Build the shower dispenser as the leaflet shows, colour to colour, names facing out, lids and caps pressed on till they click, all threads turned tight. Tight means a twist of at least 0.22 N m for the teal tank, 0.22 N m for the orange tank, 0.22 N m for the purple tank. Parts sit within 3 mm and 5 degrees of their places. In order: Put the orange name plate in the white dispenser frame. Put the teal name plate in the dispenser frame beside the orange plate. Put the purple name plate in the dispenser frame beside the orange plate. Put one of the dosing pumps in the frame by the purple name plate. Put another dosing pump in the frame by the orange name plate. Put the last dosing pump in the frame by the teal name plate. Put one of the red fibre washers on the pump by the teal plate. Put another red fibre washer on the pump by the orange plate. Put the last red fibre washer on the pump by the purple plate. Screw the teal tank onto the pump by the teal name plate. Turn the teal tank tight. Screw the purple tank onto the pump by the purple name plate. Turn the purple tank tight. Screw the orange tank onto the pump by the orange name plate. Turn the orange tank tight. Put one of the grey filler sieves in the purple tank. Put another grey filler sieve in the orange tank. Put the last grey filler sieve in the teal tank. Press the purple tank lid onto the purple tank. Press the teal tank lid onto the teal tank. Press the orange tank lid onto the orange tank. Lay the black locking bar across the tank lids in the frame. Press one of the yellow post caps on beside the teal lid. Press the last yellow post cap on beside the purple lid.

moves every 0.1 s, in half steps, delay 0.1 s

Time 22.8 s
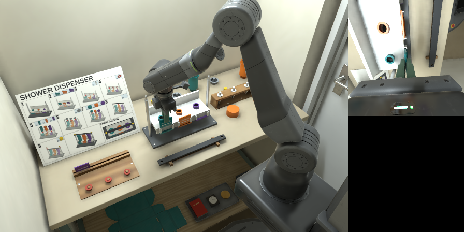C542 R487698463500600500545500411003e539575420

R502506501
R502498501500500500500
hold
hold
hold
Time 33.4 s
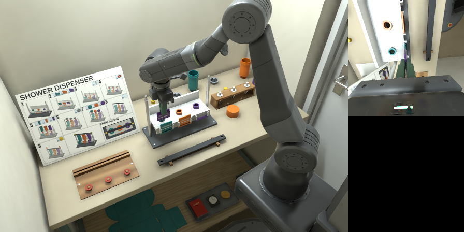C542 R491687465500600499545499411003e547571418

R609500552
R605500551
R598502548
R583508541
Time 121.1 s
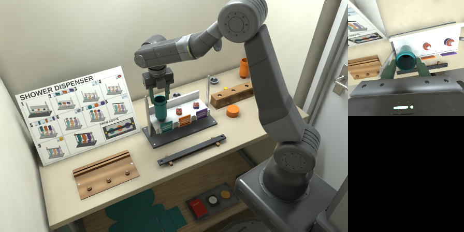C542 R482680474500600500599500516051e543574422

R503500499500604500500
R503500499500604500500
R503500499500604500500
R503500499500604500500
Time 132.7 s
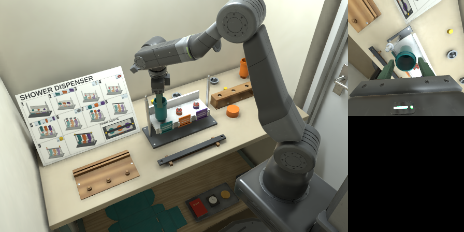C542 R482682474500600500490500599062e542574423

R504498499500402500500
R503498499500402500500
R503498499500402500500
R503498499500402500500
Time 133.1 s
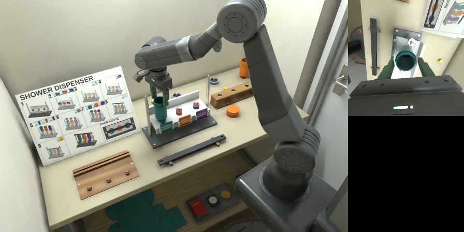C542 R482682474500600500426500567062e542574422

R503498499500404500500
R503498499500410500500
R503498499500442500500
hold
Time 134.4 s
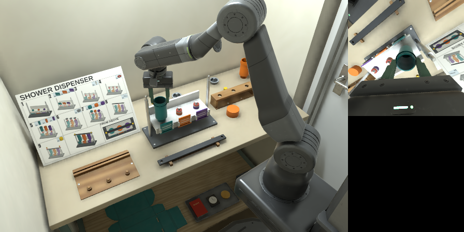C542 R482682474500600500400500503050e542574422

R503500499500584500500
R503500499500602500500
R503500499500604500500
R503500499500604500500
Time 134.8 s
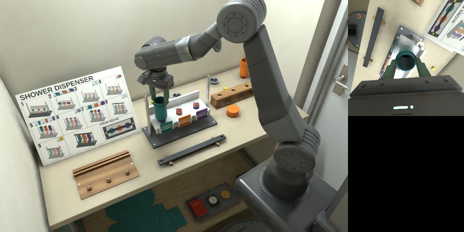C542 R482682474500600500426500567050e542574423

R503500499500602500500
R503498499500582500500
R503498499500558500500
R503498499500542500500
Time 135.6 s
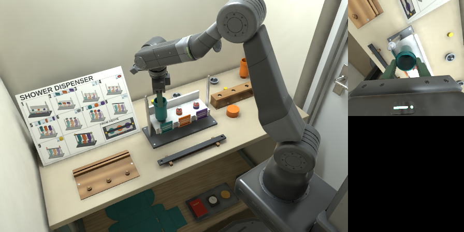C542 R482682474500600500492500600050e542574423

R503498499500504500514
hold
hold
hold
hold
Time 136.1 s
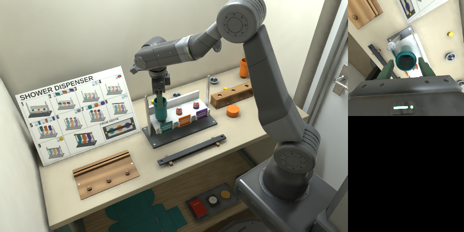C542 R482682474500600500493500600064e542574423

hold
R503480499
R504460501500498500510
R513448506500494500500
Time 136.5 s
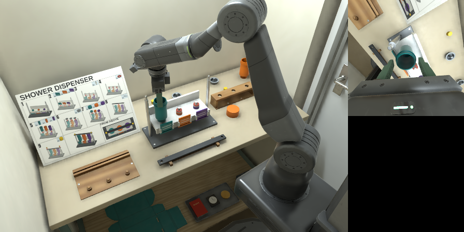C542 R482679474500600500493500600064e543574422

R525450513500488500500
R540460526500478500500
R557470537500468500500
R578480550500458500500
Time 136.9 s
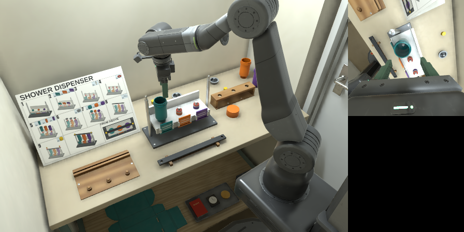C542 R490669479500600500477500597074e550570422

R593486562500450500500
R600488566500444500500
R600488566500442500500
R600490566500442500500
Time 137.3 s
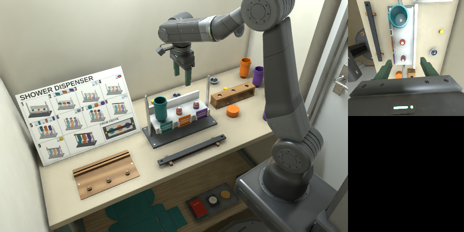C542 R508667491500600500445500584074e557568424

R600492566500442500500
R600498566503444499500
R598506566503444499500
R596516565501444498500
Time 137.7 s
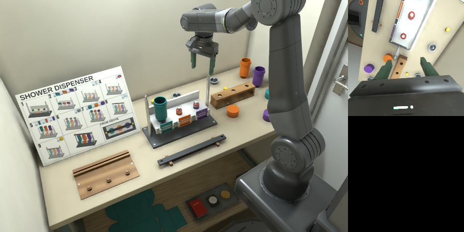C542 R532666508499600500413500549074e566568431

R596522565501444498500
R596526565500444500500
R596528565500444500500
R596528565503444499500
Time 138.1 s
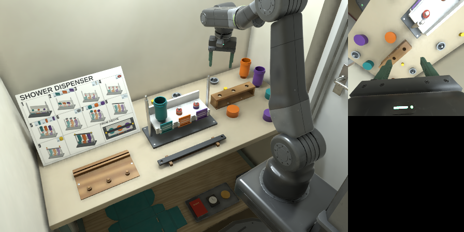C542 R550671520499600499401499514074e570570439

R596526565503444499500
R597526563501444498500
R597528563501444498500
R595528562502444501500
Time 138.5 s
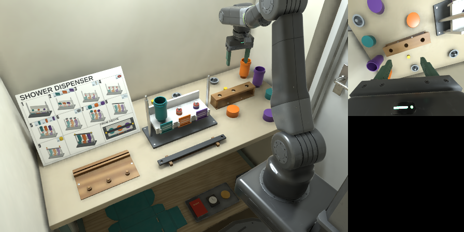C542 R571677535500600499404500472074e575575451

R594526564502444501500
R594526564503446499500
R589528560501448498500
R576528549501454498500
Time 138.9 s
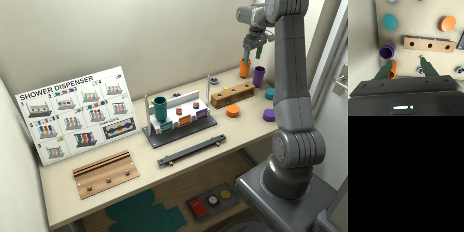C542 R594684551500600499426499432074e585586468

R560532540503462499500
R543536528502474501500
R528540516500484500500
R514534507501492498500
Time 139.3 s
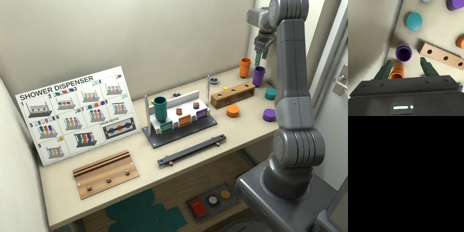C542 R604693558499600499442499418074e590594476

R504524501
R501510498
R499502497
hold
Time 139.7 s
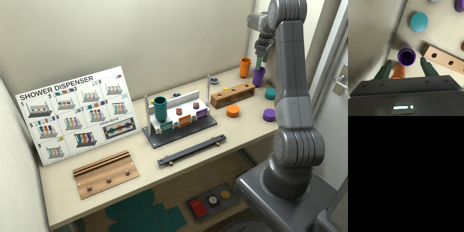C542 R605696558500600500443500418074e590595477

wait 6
R498498495
hold
R497498497500498500500
R499498497
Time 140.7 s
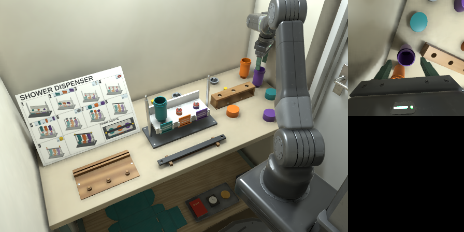C542 R604696558500600500443500418074e590595477

hold
R501500496
R499514496
R499526496
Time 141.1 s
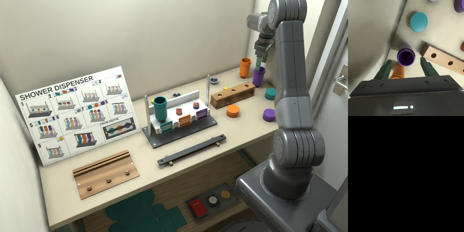C542 R604697558500600500444500417074e590595477

R499528497
R501520498
R499510497
R499502497
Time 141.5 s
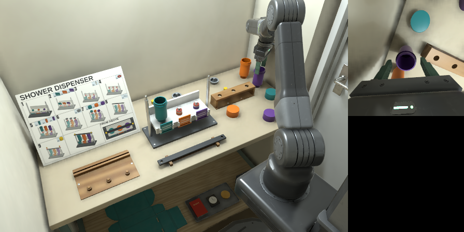C542 R604702558500600499444500417074e590597479

hold
R501498498502500501460
R501498498502500501460
R499498496500500500460
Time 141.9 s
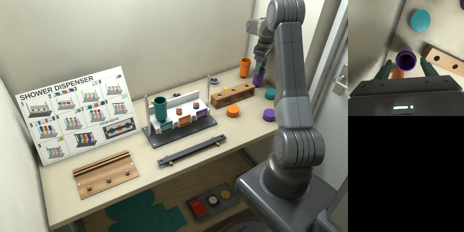C542 R604703558500600500444500417074e590597479

R499498496500500500460
R499498497500500500490
R499498497500500500490
R499498497500500500490
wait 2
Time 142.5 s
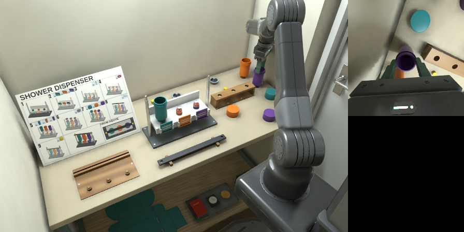C542 R604702558500600500444500417050e590597479

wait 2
R499476497
R496452494500498500500
R486434487500488500500
R472426476500474500500
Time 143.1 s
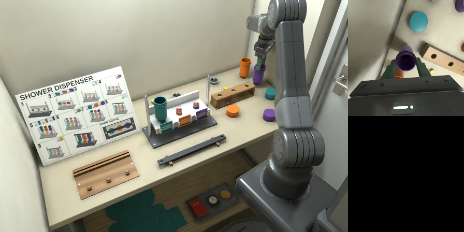C542 R604696557500600500445500416050e590595477

R449426459500454500500
R428428444500434500500
R419430434500424500500
R418434431500424500500
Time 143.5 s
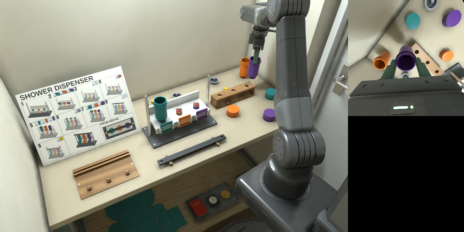C542 R592681548500600500482500402050e585585466

R415436433500424500500
R415436433500422500500
R415434433498422499500
R415434433497422501500
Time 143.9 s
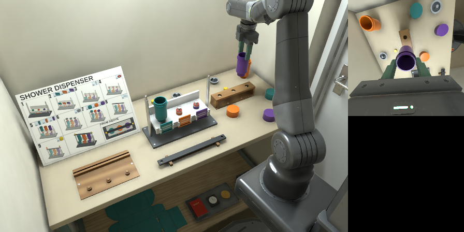C542 R573667534500600500539500408050e579574450

R415436433499422502500
R417436433499422502500
R418434431500422500500
R415436433500422500500
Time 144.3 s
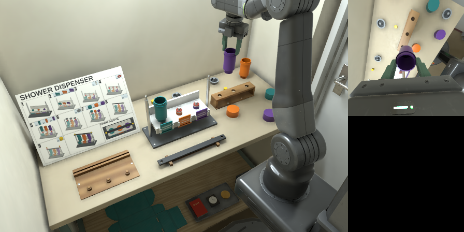C542 R553651518500600500588500452050e575566432

R414440430500420500500
R413446432499420502500
R418460436497424501500
R425476440498430499500
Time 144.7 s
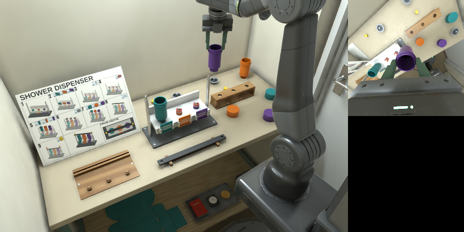C542 R536641505500600500600500502050e573563423

R437494451500442500500
R450512460499454502500
R466552471499466502500
R476588479499474502500
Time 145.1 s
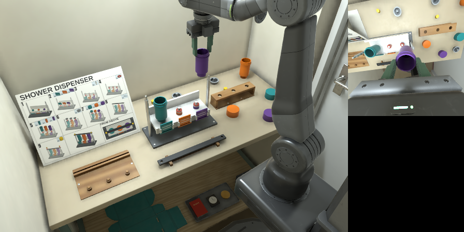C542 R523644495500600500590500544050e570563419

R482606485500482500500
R489606490500490500500
R496594492
R499574496499498502500
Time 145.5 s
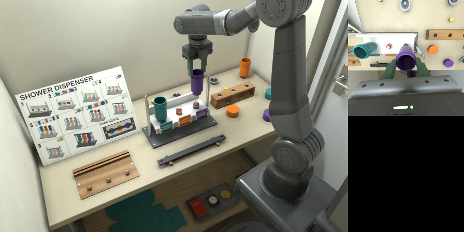C542 R520665493501600500585500552050e566565422

R501550498
R503530499
R503512499502500501500
hold
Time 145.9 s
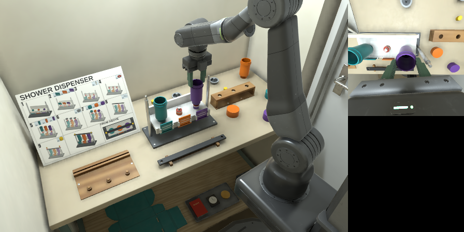C542 R520675493500600499585500553050e562567426

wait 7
R503498499
hold
hold
R503500499
hold
hold
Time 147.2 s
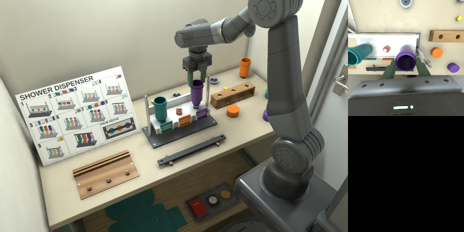C542 R520675493500600500585500553050e562567426

R503502499
R503506499
R501508498
R501508498
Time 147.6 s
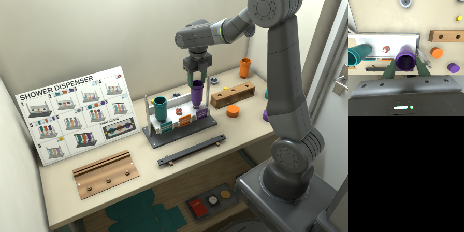C542 R520676493500600500585500553050e561567427

R501508498
R503508499
R503506499
R503506499
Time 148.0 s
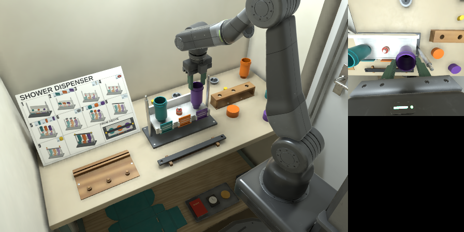C542 R520678493500600500585500553050e561568427

R501508498
R501498498
hold
hold
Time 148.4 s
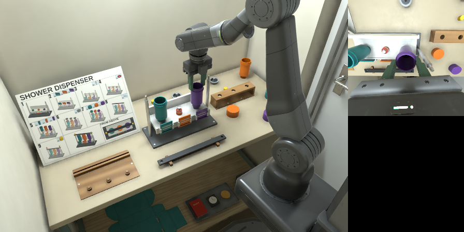C542 R520678493500600500585500553050e561568428

hold
hold
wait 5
R501502498
hold
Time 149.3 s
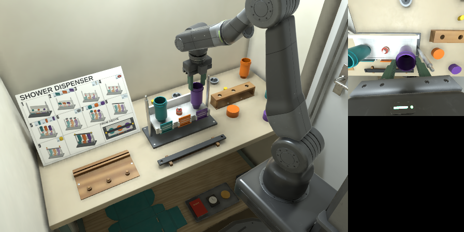C542 R520679493500600500585500553050e561568428

R501500496
R501498496
hold
hold
hold
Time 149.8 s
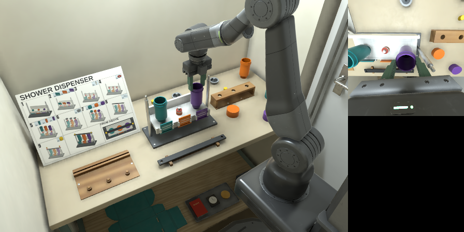C542 R520679492500600500585500553050e560568428

R502502501
R503506499
hold
hold
R501504498500544500500
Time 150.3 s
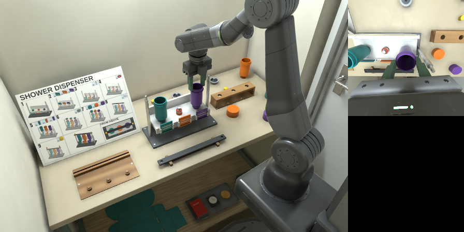C542 R520679493500600500585500553050e560568428

R501506498500586500500
R501506496500602500500
R501506496500604500500
R501506498500606500500
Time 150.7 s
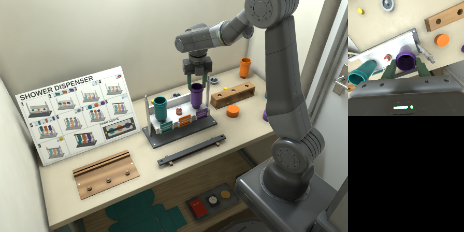C542 R520679493500600500600500506050e560568428

R501506498500606500500
R501506498500606500500
R501506498500606500500
R499506497500604500500
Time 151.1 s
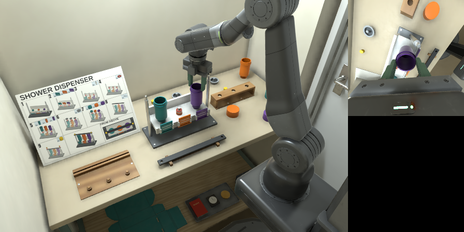C542 R520679493500600500575500434050e560568428

R499506497500604500500
R499506497499606502500
R499506497499606502500
R499506497500606500500
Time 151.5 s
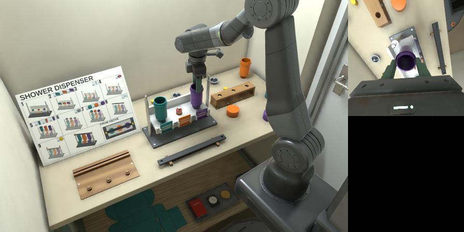C542 R520680493500600500497500400050e560568428

R501506498500604500500
R501506498500604500500
R500506500500606500500
R500506500500606500500
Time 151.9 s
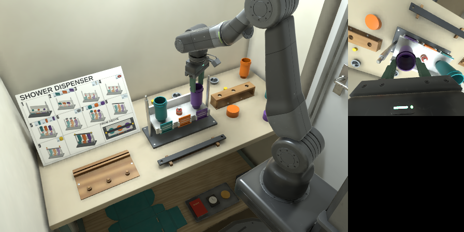C542 R520680492500600500435500424050e560568428

R500506500500606500500
R500506500500606500500
R500506500500604500500
R500506500500604500500
